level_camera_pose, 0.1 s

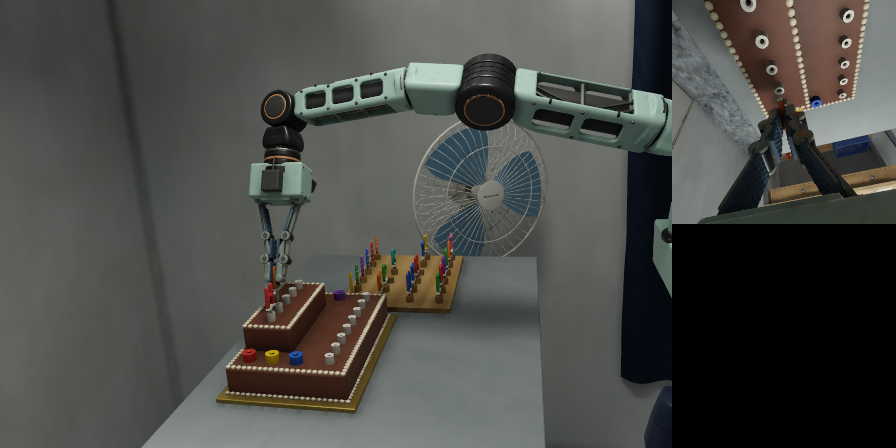R -134 366 1045, -12 90 -42, 96 0 -27, 6. Base. Camera 539, -2 27 96, 100 8 0
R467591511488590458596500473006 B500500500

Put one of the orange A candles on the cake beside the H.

R467592511488590458596500473000
